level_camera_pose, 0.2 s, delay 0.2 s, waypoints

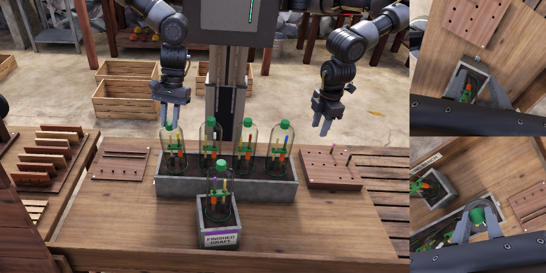R -103 592 789, -9 94 -32, -95 1 31, 26. L 391 628 821, 0 100 1, 22 1 -98, 42. Base. Camera 1689, 1 63 77, 100 -2 0
R474648447491594468405501531026 L598657455500600501522501402042 B500500500

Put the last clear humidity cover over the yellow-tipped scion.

R473648446490594467405501531016 L598657455499600500522500402042
